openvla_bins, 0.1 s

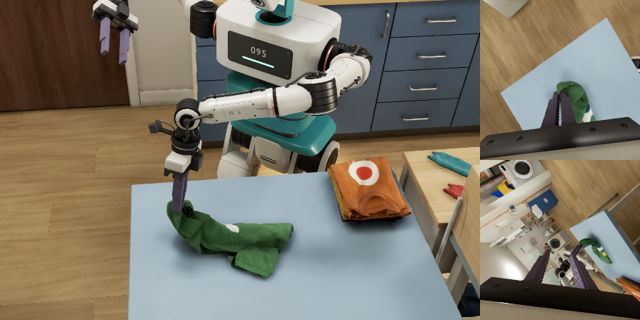R -351 -293 1654, 7 86 -51, 69 33 65, 50. L -157 113 1504, -15 85 51, 28 -46 84, 6. Base. Camera 2037, 2 -75 -66

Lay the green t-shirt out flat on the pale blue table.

128 128 128 128 128 128 100 122 133 134 129 127 128 15 128 128 128
